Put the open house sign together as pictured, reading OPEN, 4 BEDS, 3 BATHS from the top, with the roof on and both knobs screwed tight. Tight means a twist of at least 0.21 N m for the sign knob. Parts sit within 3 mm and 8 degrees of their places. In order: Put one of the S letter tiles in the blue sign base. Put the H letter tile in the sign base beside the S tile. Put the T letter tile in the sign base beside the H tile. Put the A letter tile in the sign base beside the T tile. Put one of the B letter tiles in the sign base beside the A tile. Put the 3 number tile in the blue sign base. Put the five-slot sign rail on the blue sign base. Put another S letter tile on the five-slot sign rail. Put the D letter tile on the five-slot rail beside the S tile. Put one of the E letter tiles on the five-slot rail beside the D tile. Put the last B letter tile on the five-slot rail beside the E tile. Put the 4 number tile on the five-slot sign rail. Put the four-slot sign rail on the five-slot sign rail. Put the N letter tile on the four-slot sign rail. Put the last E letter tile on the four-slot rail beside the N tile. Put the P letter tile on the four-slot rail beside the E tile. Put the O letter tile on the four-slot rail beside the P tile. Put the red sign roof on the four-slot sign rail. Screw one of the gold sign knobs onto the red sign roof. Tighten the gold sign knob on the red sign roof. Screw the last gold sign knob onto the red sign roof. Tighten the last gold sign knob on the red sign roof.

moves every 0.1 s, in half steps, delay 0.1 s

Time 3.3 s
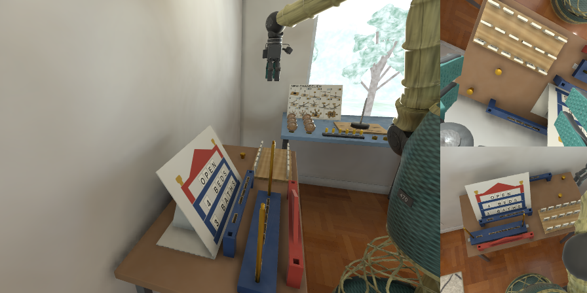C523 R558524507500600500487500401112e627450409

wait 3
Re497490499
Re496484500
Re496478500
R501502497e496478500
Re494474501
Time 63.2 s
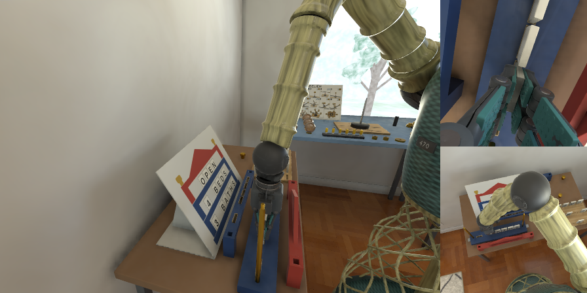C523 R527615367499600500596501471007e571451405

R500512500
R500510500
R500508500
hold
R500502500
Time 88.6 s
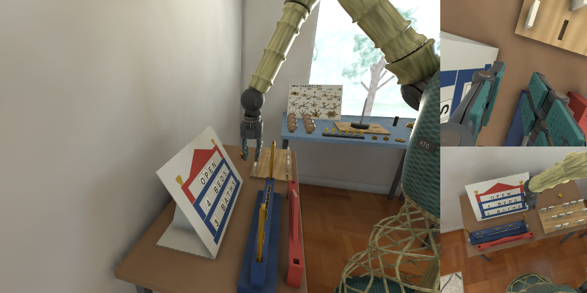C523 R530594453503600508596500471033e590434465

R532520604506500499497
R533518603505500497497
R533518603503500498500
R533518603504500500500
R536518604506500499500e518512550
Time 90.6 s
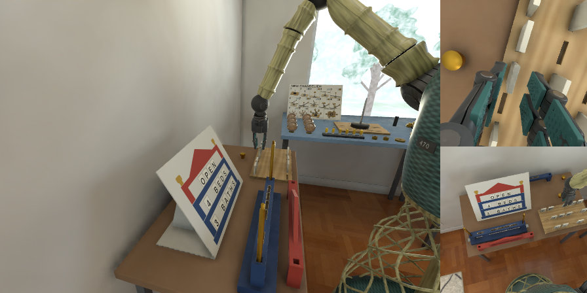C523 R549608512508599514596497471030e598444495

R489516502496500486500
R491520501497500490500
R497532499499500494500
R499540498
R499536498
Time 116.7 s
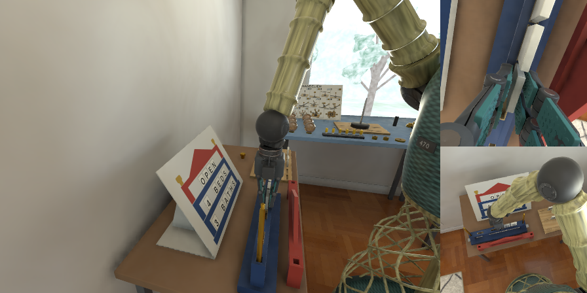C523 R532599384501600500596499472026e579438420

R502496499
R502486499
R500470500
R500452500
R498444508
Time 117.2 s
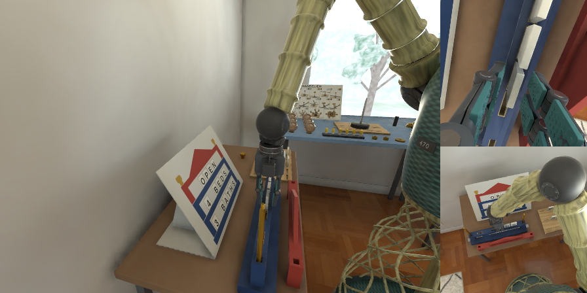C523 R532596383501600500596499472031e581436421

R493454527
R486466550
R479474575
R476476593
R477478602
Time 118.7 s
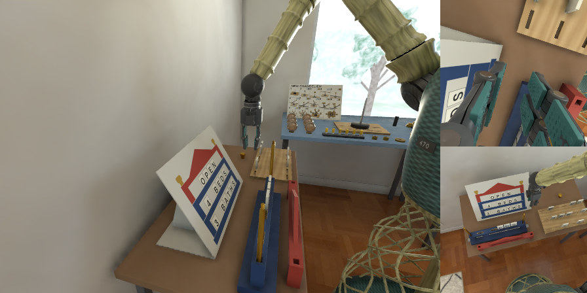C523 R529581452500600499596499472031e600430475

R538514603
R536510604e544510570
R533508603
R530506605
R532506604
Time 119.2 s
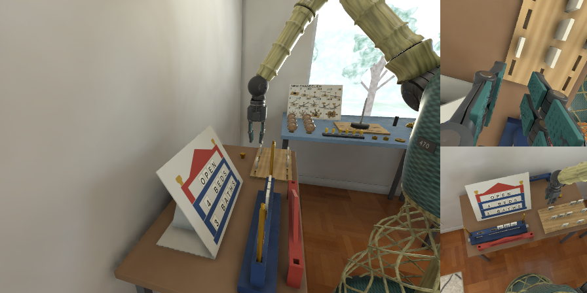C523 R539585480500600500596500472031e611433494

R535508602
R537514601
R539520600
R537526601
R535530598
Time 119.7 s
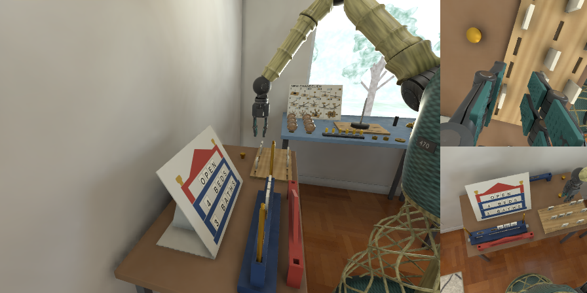C523 R548589509500600500596500472031e624438511

R532538597
R527544593e525546555
R521550583e518548550
R517554564e501546537
R509550539e487536522
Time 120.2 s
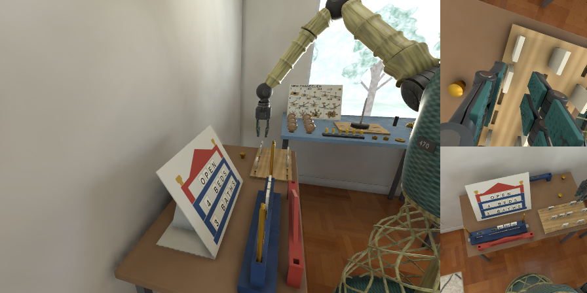C523 R557602536500600500596500472031e632452527

R502538515e481524511
R501522502e485512502
R501508497e489502497
Re496500498
hold
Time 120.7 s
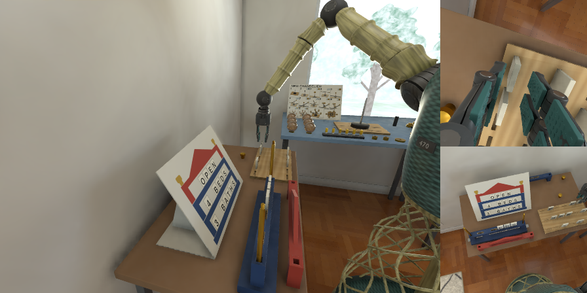C523 R558609540501600500596499472031e630456529

hold
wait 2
R501496497
hold
hold
R499500498
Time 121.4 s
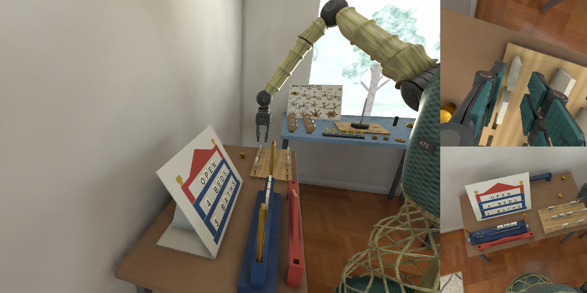C523 R558609540500600500596500472031e630455529

hold
hold
R500504500
R500514500
R500530500
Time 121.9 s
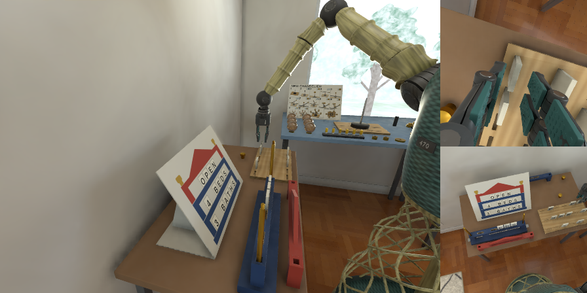C523 R558610540500600500596500472031e629456529

R500544500
R500540500
R500528500
R500512500
hold
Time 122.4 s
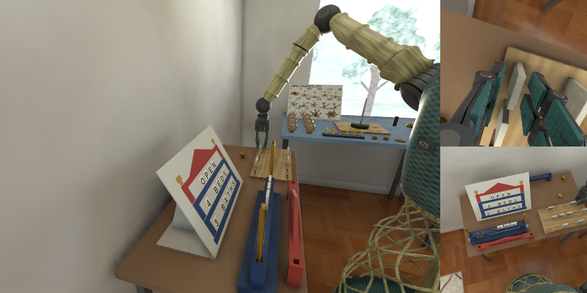C523 R558619540501600500596499472031e624461530

hold
R502498499500500500470
hold
hold
R499498498
hold
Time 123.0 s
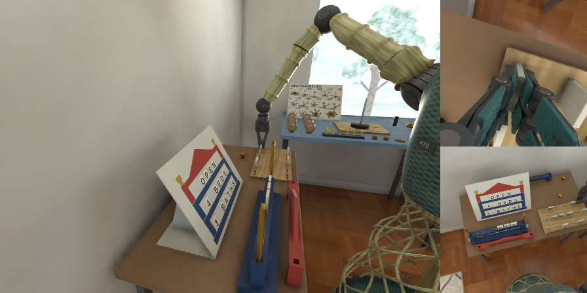C523 R558619540500600500596500472008e624461530

hold
R500496500
R500486500
R501472497
R501456497
R499440494
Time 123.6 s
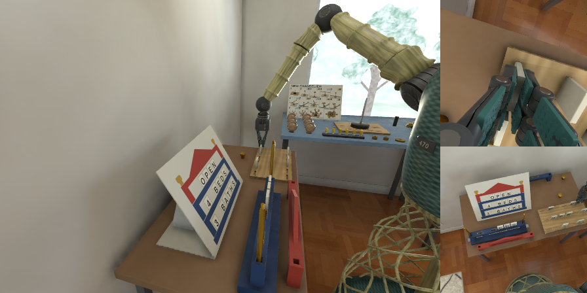C523 R558616540501600500596500471007e626460530

R495430487
R491428468
R483428445
R476432424
R473446407
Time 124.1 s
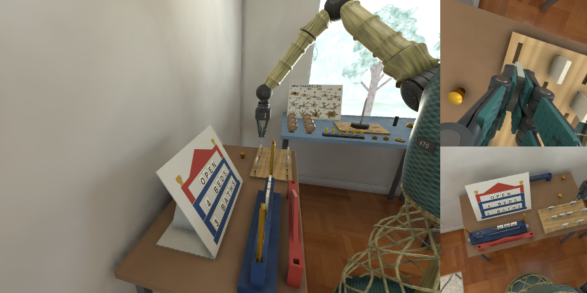C523 R556598534500600501596500472007e631448523

R470460399e475464454
R469472397e468472454
R469480397
R468482396
R466484395
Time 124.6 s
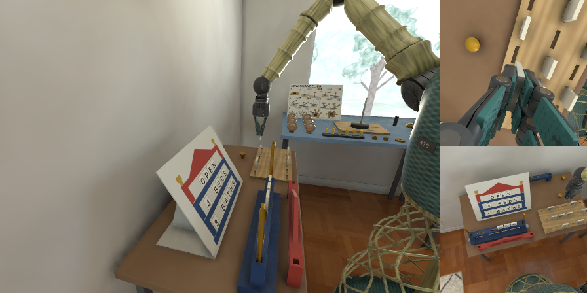C523 R548588507501600501596500472007e623437509

R466486395
R466488392
R467488394
R467488394
R468488396
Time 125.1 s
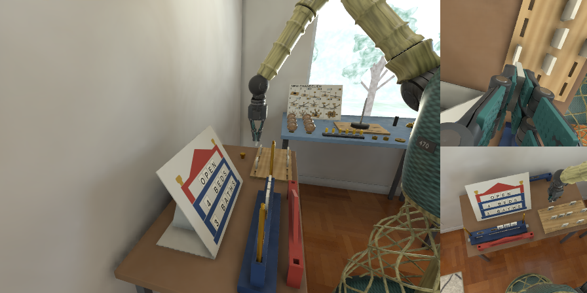C523 R538584478501600501596499472007e610431491

R468486396
R469486393
R472486394
R473484395
R474482394e478496443
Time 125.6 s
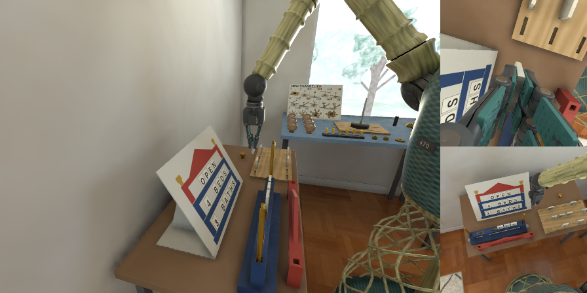C523 R530581450501600501596499472007e600429472

R479480394e480496442
R482480395e482494439
R485480393e485492435
R491482391e488494433
R497482390e491494433
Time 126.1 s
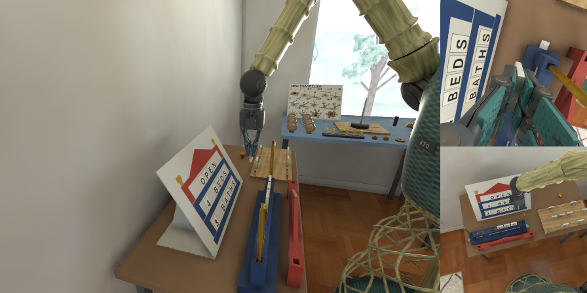C523 R524576421501600500596499472007e594427454

R505486390e493496434
R509494390e491498431
R515508391e488504426
R517522395e485510423
R517536404e478518424
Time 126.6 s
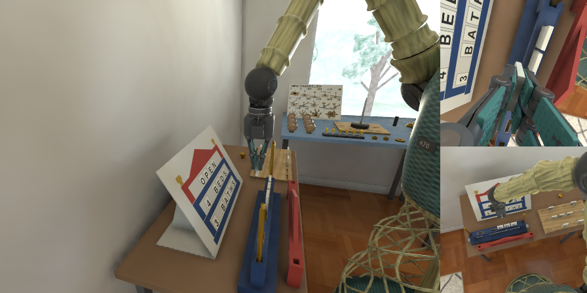C523 R526574391501600500596499472007e592426434

R514550422e472526433
R510562443e469534444
R504564472e468534461
R501554495e472530477
R501538502e479520489
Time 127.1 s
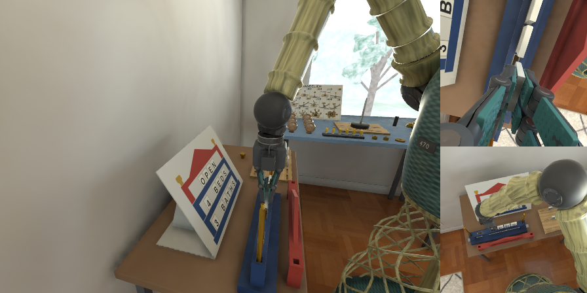C523 R529588372501600500596499472007e584433416

R501524502e489514493
R500510500501502502500e495506496
Re499502498
hold
hold
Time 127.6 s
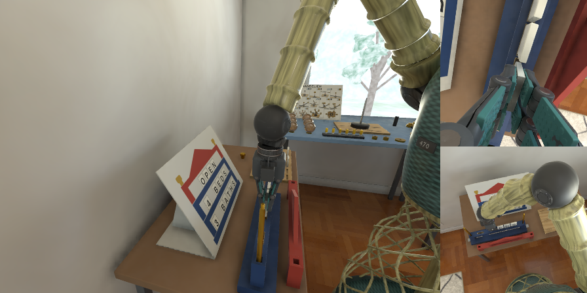C523 R529594372500600500596500471007e581437414

hold
hold
R501500502
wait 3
R500502500
R500504500
R500508500500498500500
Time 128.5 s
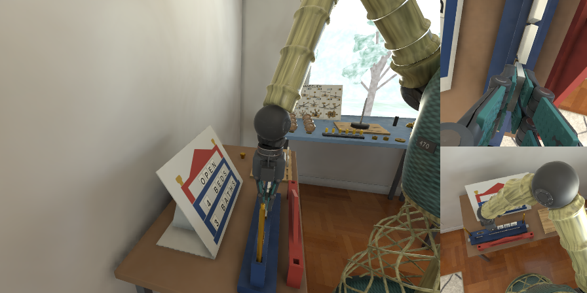C523 R529594372500600500596500471007e581437415

R500510500
R502510499
R502510499
R501510502
R500510500
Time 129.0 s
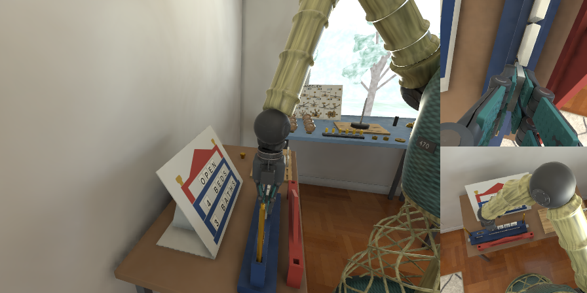C523 R529596372500600500596500472007e580438414

R500510500
R500510500
R500510500
hold
hold
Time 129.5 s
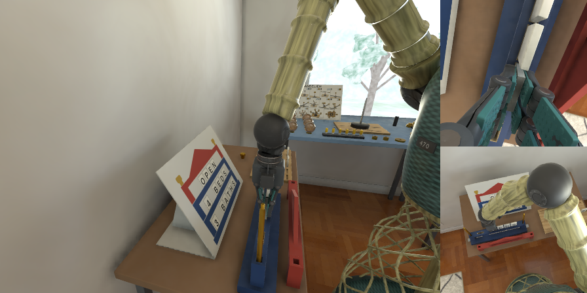C523 R529599372500600500596500472007e578440413

R500500500
hold
hold
hold
R500500500500500500523
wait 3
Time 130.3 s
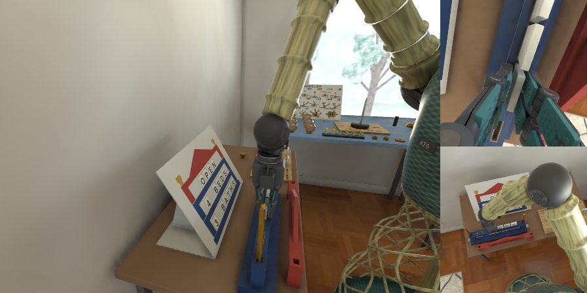C523 R529599372501600500596499472026e578440413

R500498500
R502490499
R502478499
R500458500
R502444503
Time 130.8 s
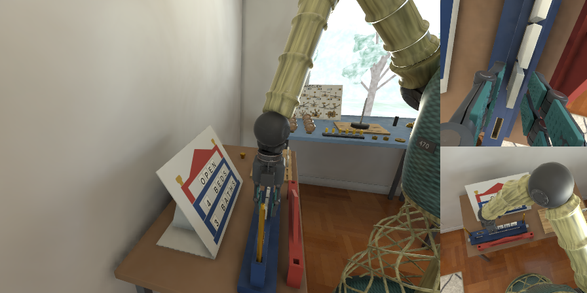C523 R529597372500600500596500472031e580438414

R515448514
R531460528498500501500
R549468548
R563470563497500499500
R569474573497500499500
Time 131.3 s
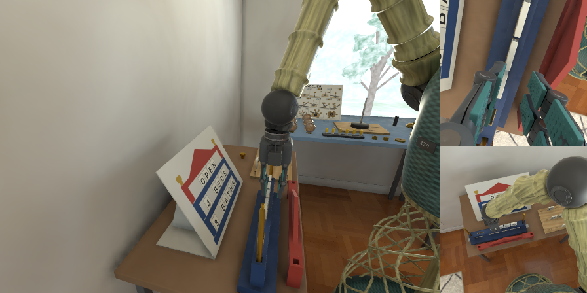C523 R535585379499600499596500472031e589428421

R570480579
R568488583497500499500
R564494585
R559504591
R553510594499502498500
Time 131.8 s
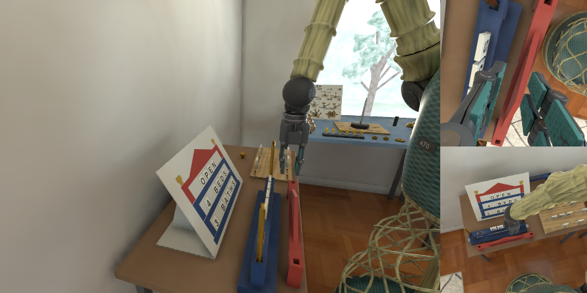C523 R555580402499600496596500472031e604418441

R543516596497502499500
R532518602498500501500
R520518604
R508512604500500500500
R500510607499500498500
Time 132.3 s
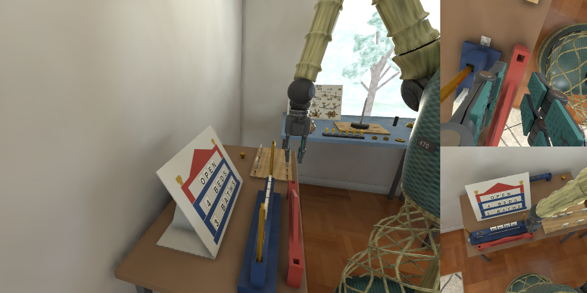C523 R564585430498600494596500471031e610419462

R494510608498500501500
R487514608
R482520603500500500500
R482528599500500500500
R482538599
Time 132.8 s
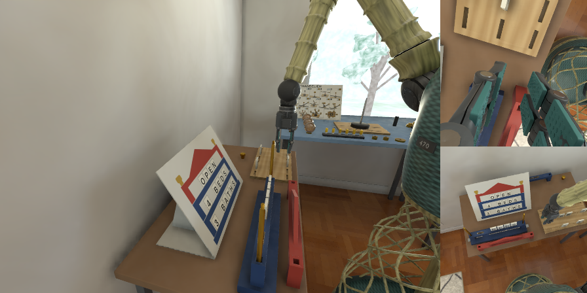C523 R563588455498600491596499471031e615424484

R486548594500500500500
R487556584
R493560562501500502500
R496556540501502502500
R498542515
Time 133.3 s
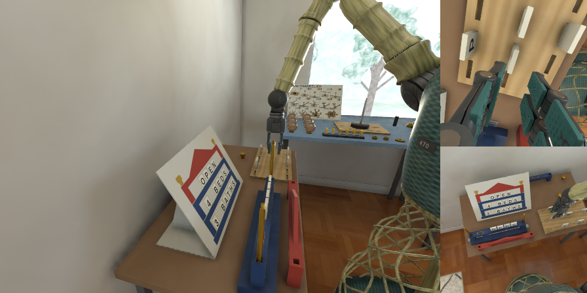C523 R560602479498599490596499472031e613437502

R499526503
R498512501
hold
hold
hold
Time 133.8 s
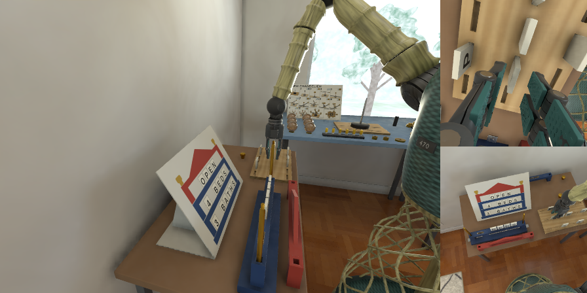C523 R560608481498599490596499471031e608441502

hold
R501500497
R501508497
R499520498
R499534498
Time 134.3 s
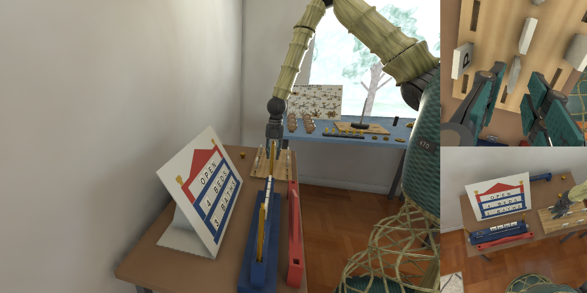C523 R560610481497599490596500471031e606442501

R501544497
R501540497
R501526497
R500512500
R500502500
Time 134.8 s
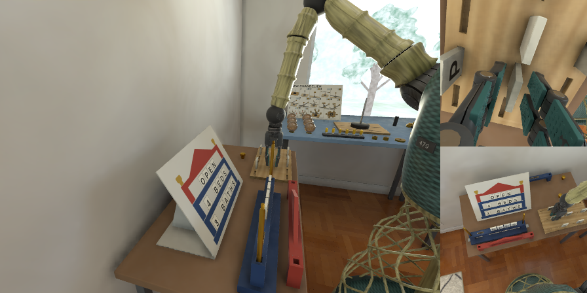C523 R559619480498599490596499471031e598448500

hold
R502498499500500500470
hold
hold
R499500498
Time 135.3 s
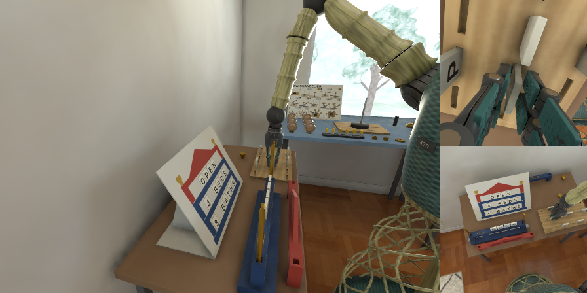C523 R560619480497599490596500471007e598448500

R499498498
R500490500
R500478500
R500462500
R497450495
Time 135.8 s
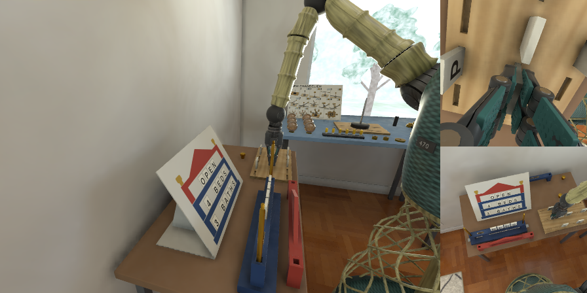C523 R559617480497599490596500471007e600446500

R485456479
R470468457
R453472437
R443472424
R441470416
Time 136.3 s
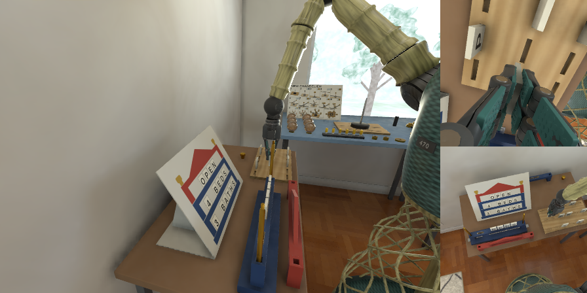C523 R553606472498599490596500471007e603440496

R440470415
R439470413
R439468413
R441468412
R445468412
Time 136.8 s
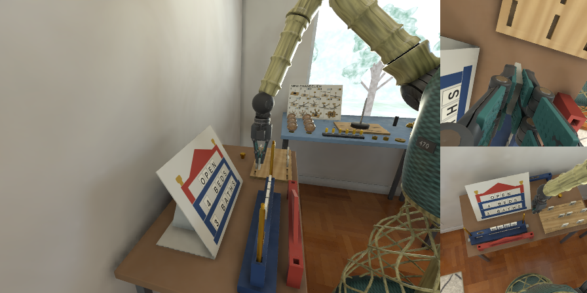C523 R537598449498600490596499471007e594437481

R449466410
R452464407
R462464404e484492449
R474466401e488490444
R482466399e491488438
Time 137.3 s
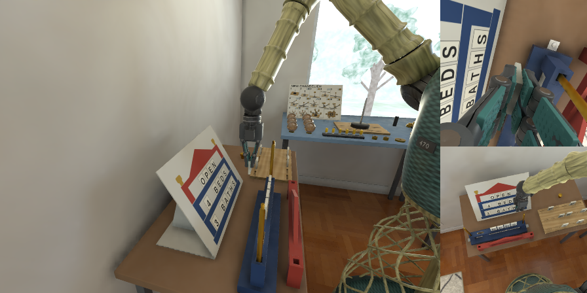C523 R523588424498599490596499471007e588436465

R487468396e492488435
R491470394e493490434
R495472394e495490433
R500474393e498492434
R503476391e498492434
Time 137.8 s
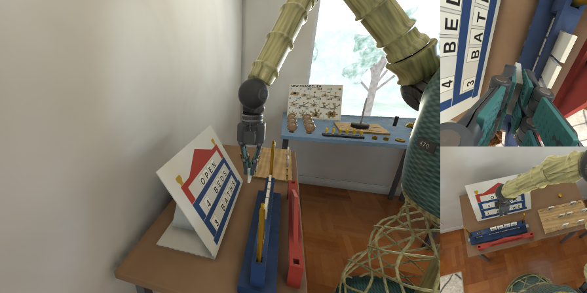C523 R520580396498599490596499471007e586432447

R507484391500498500500e496496430
R508490393
R511504393
R510518396
R506538413
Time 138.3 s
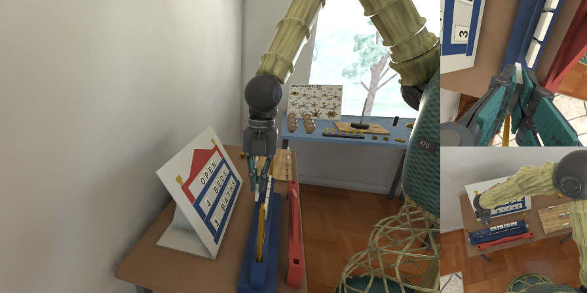C523 R522577366498600491596499471007e585432426

R502552433
R500558465
R501556490
R500542500
R501528502
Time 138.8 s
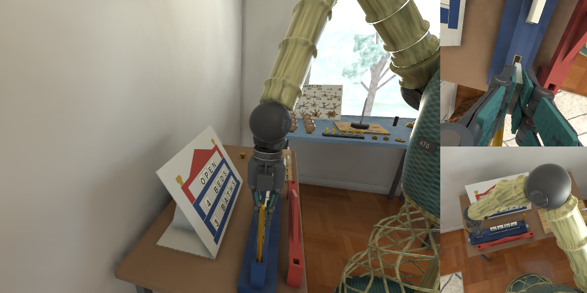C523 R523590352498600490596499471007e578440412

R500512500
hold
R501500502
hold
hold
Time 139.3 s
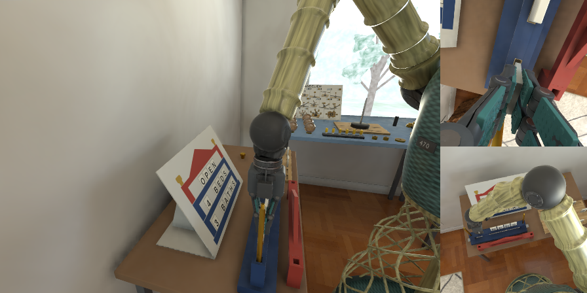C523 R523594352498599490596499471007e577442410

hold
R500500500
R500504500499502503500
R500508500
R500510500
R500510500
R500510500
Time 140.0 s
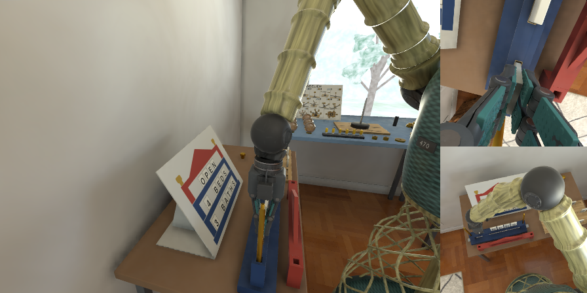C523 R523595352497599490596500471007e576443409

R500510500
R499510498
R499510498501500502500
R502510499
R500506500
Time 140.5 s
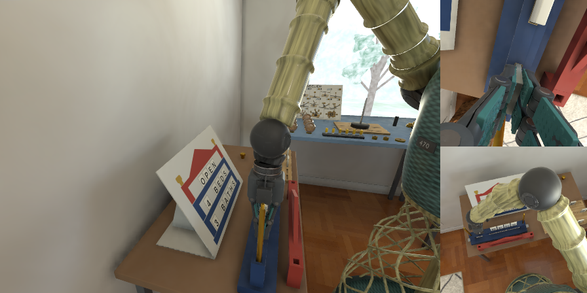C523 R523598352497599490596500471007e575444408

R500504500
hold
hold
R500500500
hold
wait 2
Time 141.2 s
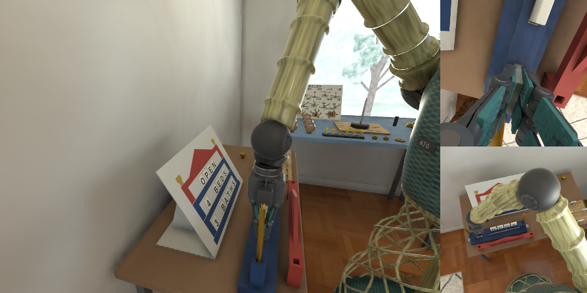C523 R523598352496599490596501471007e576444407

R500500500500500500523
hold
hold
hold
R500496500
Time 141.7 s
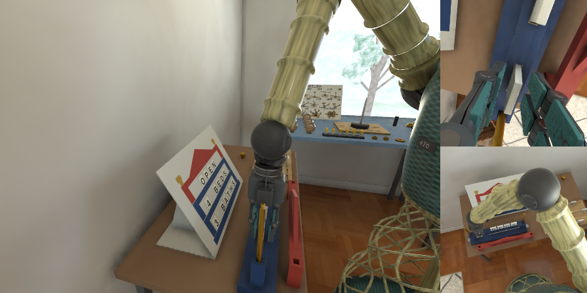C523 R523598352496599490596501471031e575444408

R500488500
R500474500
R500454500
R502444508
R500448528
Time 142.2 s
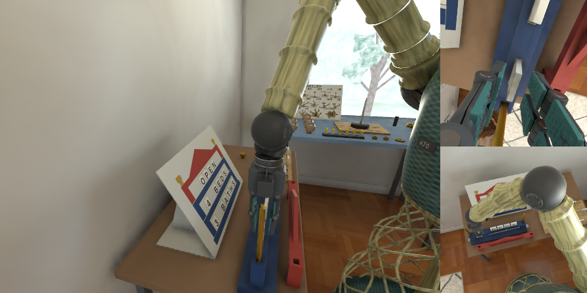C523 R523591352496599490596501471031e578441409

R499458554500500500503
R499462580498500501500
R498462594498500501503
R497462602498500501500
R495464605499500503500
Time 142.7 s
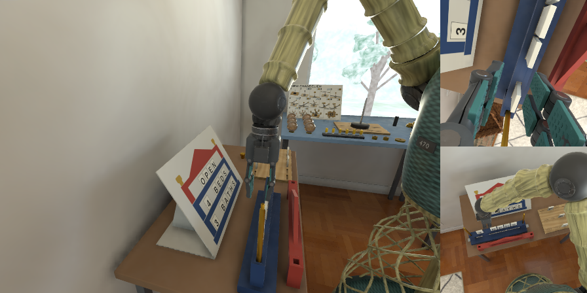C523 R522579371495599489596502471036e584432426

R492466605
R491468603499500503504
R490472604
R491474606
R489474607501500502500
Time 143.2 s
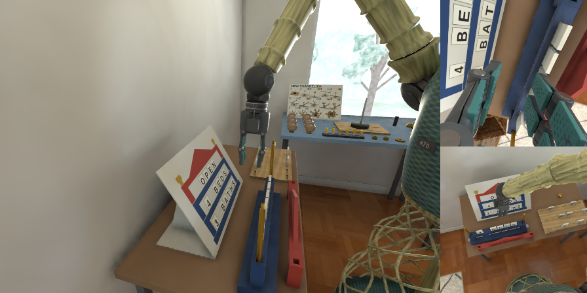C523 R520571399492599488596504471040e593427450

R486476606499498503504
R484480607499498503500
R482484606499500503500
R479488606499500503503
R480492607501500502504
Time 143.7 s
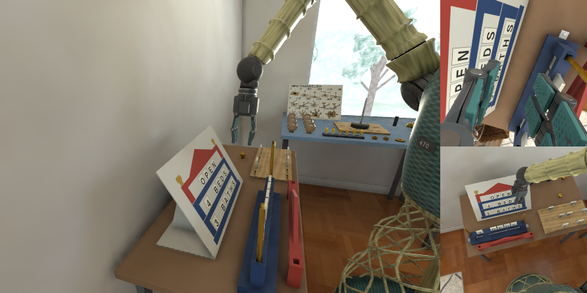C523 R516565429490598486596506471047e602428474

R481496609499500503500
R483498608499500503500
R483498608499500503500
R478496604
R468496603501500502500
